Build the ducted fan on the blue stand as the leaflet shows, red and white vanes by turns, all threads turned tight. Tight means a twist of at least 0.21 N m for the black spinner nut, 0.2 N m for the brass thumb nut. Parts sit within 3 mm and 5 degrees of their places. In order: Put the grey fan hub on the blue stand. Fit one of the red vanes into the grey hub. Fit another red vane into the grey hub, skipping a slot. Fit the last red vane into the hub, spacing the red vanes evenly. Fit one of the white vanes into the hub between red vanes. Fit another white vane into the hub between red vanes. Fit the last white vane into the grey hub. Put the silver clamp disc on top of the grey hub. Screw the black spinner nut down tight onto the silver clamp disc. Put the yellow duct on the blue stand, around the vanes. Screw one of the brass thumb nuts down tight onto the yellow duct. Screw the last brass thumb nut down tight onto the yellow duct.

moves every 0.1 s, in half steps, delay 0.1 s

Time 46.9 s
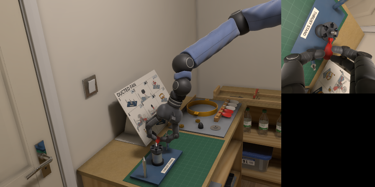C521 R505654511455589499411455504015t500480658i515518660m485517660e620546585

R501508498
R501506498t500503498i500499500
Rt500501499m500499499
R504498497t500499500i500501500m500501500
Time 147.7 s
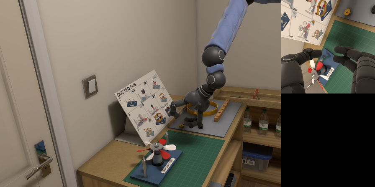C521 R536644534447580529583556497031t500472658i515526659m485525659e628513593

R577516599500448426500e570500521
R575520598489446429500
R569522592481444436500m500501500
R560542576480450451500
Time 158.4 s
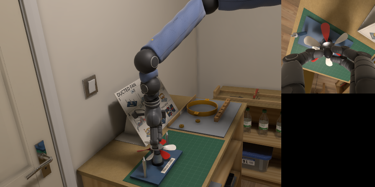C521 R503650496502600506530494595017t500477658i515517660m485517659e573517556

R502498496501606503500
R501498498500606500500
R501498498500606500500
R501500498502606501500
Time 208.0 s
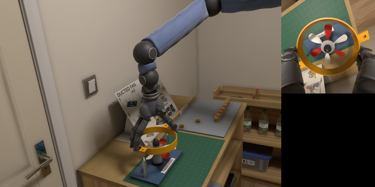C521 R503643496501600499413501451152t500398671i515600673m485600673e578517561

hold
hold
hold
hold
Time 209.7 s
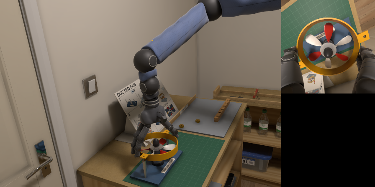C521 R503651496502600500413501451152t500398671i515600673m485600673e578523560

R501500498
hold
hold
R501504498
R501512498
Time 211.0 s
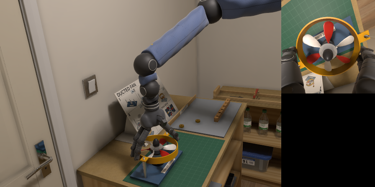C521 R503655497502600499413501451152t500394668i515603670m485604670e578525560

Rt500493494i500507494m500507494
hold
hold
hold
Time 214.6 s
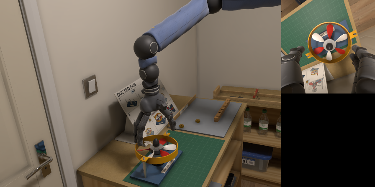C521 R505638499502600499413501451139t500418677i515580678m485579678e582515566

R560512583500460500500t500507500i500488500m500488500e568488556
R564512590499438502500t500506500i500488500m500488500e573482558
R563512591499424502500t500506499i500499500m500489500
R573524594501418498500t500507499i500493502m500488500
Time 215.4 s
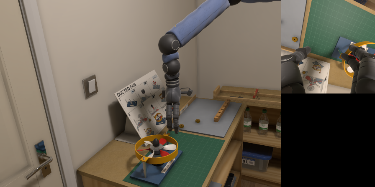C521 R531645537501600498491498400104t500436677i515575678m485551678e614507587

R561512586498420499500t500507500m500487486
R561510586498420499500t500507500m500488485e566484530
R563512587498422499500t500507500m500490490e561480525
R560512588498422499500t500506500m500490496e555486520
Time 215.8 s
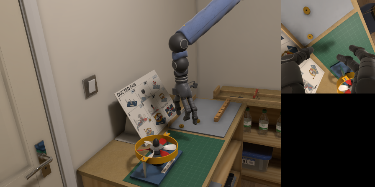C521 R542648554502600498541497409089t500443677i515575678m485535664e625504592

R559516587498422499500t500506500m500494499e550488517
R560518585498420499500t500511491m500496500
R555524580499424497500t500512487
R551546567501434498500t500512484m500499500
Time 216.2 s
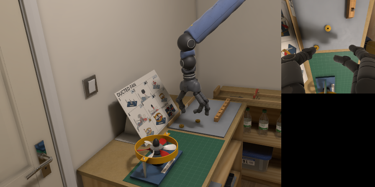C521 R557653575504600498588495453073t500456672i515575678m485526660e639500597

R535558550500446500500t500510490
R520554526500470500500
R508538506502490501500
R502518496t500502499
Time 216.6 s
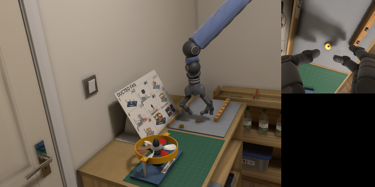C521 R563663584505600498598495482061t500467659i515575678m485526660e639504597

hold
Rt500502500
Rt500498505i500499500m500499499
Rt500493508i500496501m500497499
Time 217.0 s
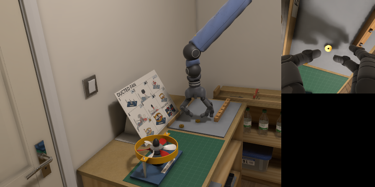C521 R563666584505600499598495483059t500469659i515575678m485526660e639506597

Rt500495502i500492500m500499500
Rt500504495i500489499m500501500
R499496497i500490499e545576510
Ri500489500e546574511
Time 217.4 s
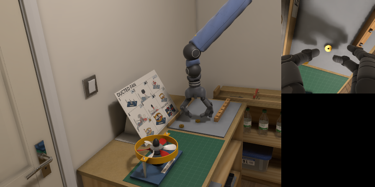C521 R563666584505600500598495483055t500467660i515565678m485525660e641509597

Ri500487500
R502494501500500500500i500487500
Rt500492507i500488498
Rt500488509i500488491
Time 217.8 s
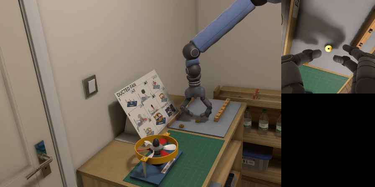C521 R563666585505600499598495482047t500470658i515553678m485526660e645514598

Ri500487485
R502496496i500488485
Rt500499501i500489491
Rt500501500i500496499
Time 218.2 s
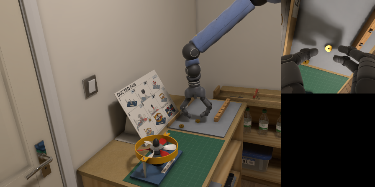C521 R563666585505600499598495482049t500459667i515535664m485526660e645514598

Rt500507494i500501500m500497499
Rt500506492i500495499m500500501
Rt500512493
Rt500502498i500496498m500499500
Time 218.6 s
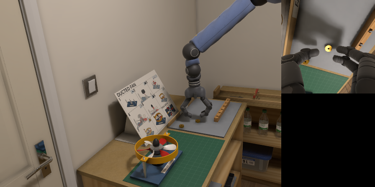C521 R563666585505600499598495482040t500465660i515529661m485525660e645514598

Rt500500499i500498500m500501500
Rt500501500m500500499
Rt500504498i500498499m500498499
Rt500505500i500499500m500501500
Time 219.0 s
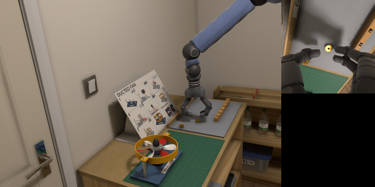C521 R563666585505600499598495482035t500468659i515526660m485525660e645514598

Rt500503499i500498499m500499500
R502504496t500502501i500500501m500501501
R503514499
R503524499
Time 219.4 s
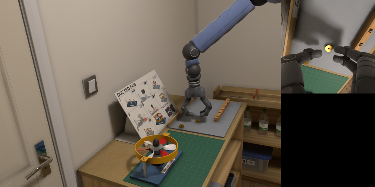C521 R563667585505600499598495482030t500472659i515525660m485525660e644515598

R501532498
R501532498
R503522499
R501510498
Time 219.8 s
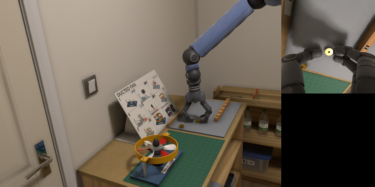C521 R563673585505600499598495482030t500473659i515526660m485525660e643518597

hold
hold
hold
Rt500508500i500491500m500491500
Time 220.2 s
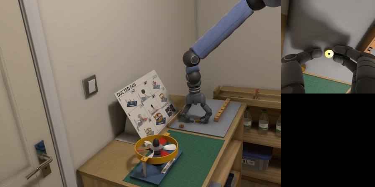C521 R563675585505600499598495482030t500473659i515526660m485525660e642519597

Rt500501499i500499499m500499499
Rt500503498i500497498m500497498
Rt500503500i500495500m500495500
R502496496t500503501i500496501m500496501
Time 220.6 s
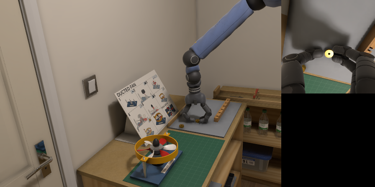C521 R563675585505600499598495482023t500477658i515522659m485521659e642519597

Rt500503501i500496501m500496501
Rt500500499i500500499m500500499
Rt500503498i500498498m500498498
Rt500505496i500496497m500496497
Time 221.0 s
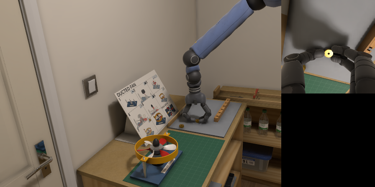C521 R563675585505600499598495482017t500479658i515518660m485518660e642519597

Rt500506497i500495498m500495498
Rt500506498i500495499m500494498
hold
Ri500495498m500493497
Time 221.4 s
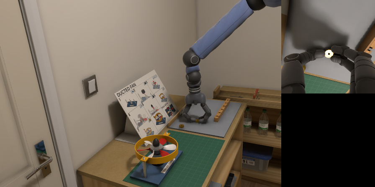C521 R563675585505600499598495482014t500481658i515517660m485518660e642519597

Rm500493497
hold
R501494498
R501490498
R501482498
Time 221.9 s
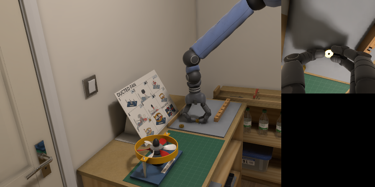C521 R563674585505600499598495482014t500481658i515517660m485518660e643519597

R500476496
R500468496
R502462496
R503468499
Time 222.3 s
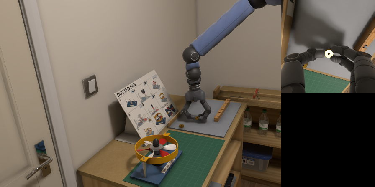C521 R563668585505600499598495482014t500481658i515517660m485518660e645516598

hold
hold
hold
R500496496
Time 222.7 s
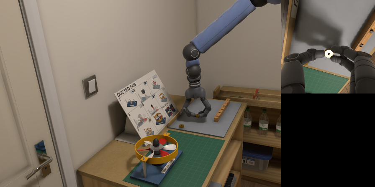C521 R563667585505600499598495482014t500481658i515517660m485518660e645515598

hold
hold
R502494496
hold
R502496496
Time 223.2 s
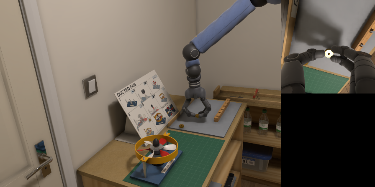C521 R563667585505600499598495482014t500481658i515517660m485518660e645515598

hold
R502494496
R501478498
R500456496500498500500
R495424488500484500500e503462504
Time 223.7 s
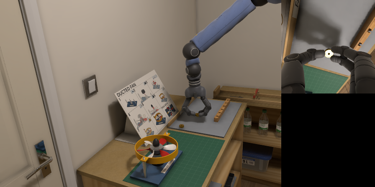C521 R563662584505600499598495483014t500481658i515517660m485518660e647513599

R487400473501468498500
R465402441501448498500
R445424411499434497500
R430454392499428497500e404470473
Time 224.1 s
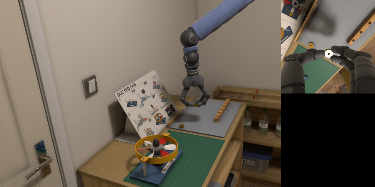C521 R556644574505600502598495518014t500481658i515517660m485518660e642503597

R426476383501426498500e387480462
R427488381501426498500e385486456
R429490380499426497500e391488455
R428484382498428499500e393488449
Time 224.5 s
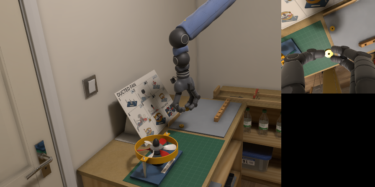C521 R540641550505600505575493566014t500481658i515517660m485518660e618498589

R429488380500428500500e394488443
R429492380500428500500e395490437
R427486381500428500500m500492496e398488431
R428488382500428500500e400488423
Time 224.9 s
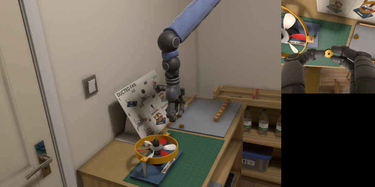C521 R527639528503600507537493593014t500481658i515517660m485518660e600496579

R428490382500428500500e409486423
R428488382499428502500e412490418
R428486382499428502500e419486417
R428490382499428502500
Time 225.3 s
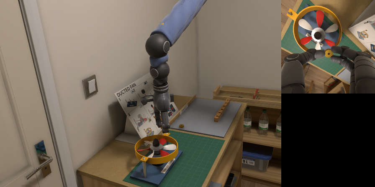C521 R509637500498600507477492597014t500481658i515517660m485517660e574491557

R428494384500428500500
R435510394500438500500
R446530409499454502500
R469540443499474502500
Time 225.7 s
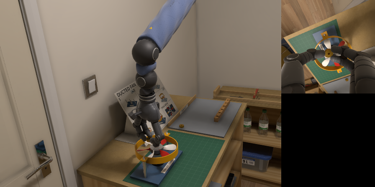C521 R496639480496600506440493579014t500481658i515517660m485517660e562491542

R489538478
R501522498
hold
hold
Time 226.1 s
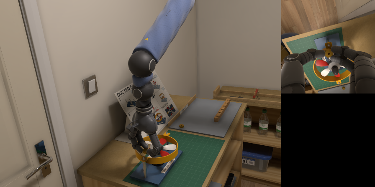C521 R493646475495600506434493575014t500481658i515517660m485517660e557496535

hold
R500498496
hold
hold
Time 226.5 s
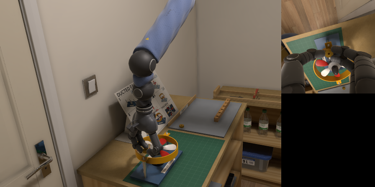C521 R493646475495600506434492575014t500481658i515517660m485517660e557496535

hold
hold
hold
R503498499
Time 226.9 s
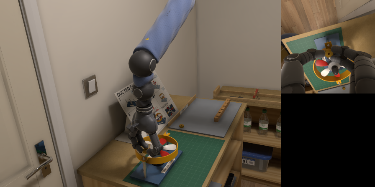C521 R493646475495600506434492575014t500481658i515517660m485517660e557496535

hold
hold
hold
R493498492501500503500
R486502484503500504500
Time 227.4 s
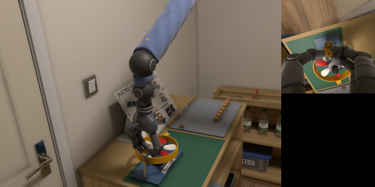C521 R492646475494600506434492575014t500481658i515517660m485517660e557496535

R486508484
R490512488502500501500
R497510494
R502508496
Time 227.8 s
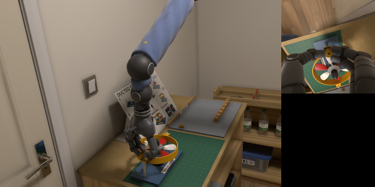C521 R490648473493600507434491575014t500481658i515517660m485517660e555498532

R504504497t500504499m500492495
R502504496
R502504496
R501504498
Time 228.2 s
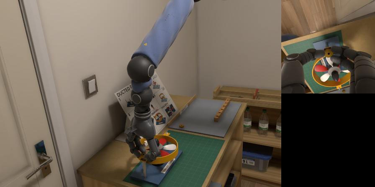C521 R490650473493600507434490575014t500480658i515516659m485517660e555500532

hold
hold
hold
R502502496
R502506496
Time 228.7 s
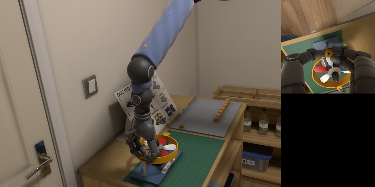C521 R490651473493600507434490575015t500480658i515516660m485517660e555500532

hold
hold
R501502498500542500500
R499498497500586500500
R500498496500606500500t500506498i500497499
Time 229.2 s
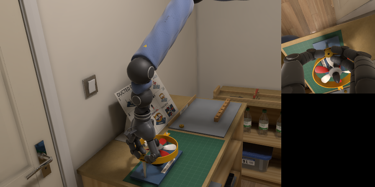C521 R490651473494600508451490586015t500480658i515516659m485517659e555504532

R500498496500610500500
R500498496500610500500
R499498497500610500500e499548497
R499500497502612501500
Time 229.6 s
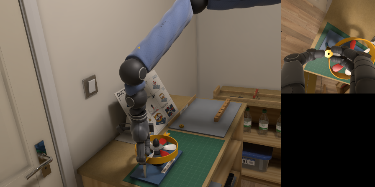C521 R490651473502600509527491596015t500480658i515516659m485518659e555514532

R499500497501612503500
R499500497499610502500
R501500498499610502500
R501500498502608501500
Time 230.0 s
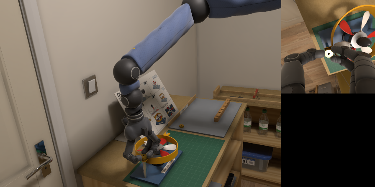C521 R489651473507600505584491554015t500480658i515517659m485518659e557521535

R501500498502608501500
R500500496501606503500
R502500496501602503500e519536519
R502500496501600503500
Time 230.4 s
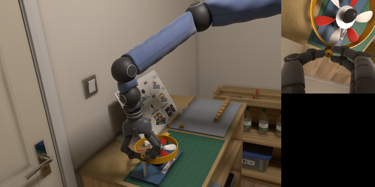C521 R489651473508600499597492479015t500480658i515517660m485518659e561531539

R500498496501600503500
R502500496501602503500
R502500496501602503500
R500500496502600501500
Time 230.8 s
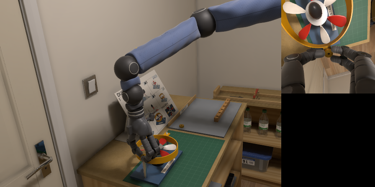C521 R490651474504600494549493413015t500480659i515517659m485518659e568540544

R500500496502598501500
R500500496502598501500e518530509
R500498496502598501500
R500500496502596501500
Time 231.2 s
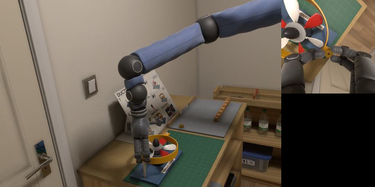C521 R490651474499600494479494402015t500480659i515517659m485517659e572546546

R500500496502596501500
R500498496502596501500
R500500496502596501500
R500500496502596501500e500518491
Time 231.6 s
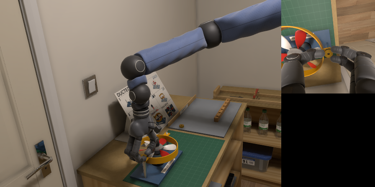C521 R490651473495600496421494440015t500479659i515516659m485517659e574552546

R500498496502594501500
R500498496500594500500t500506497i500497500m500493497e492500489
R500500496501592498500t500503499i500499500m500497499e486486488
R500500496501592498500t500499500i500500499m500500499e483480489
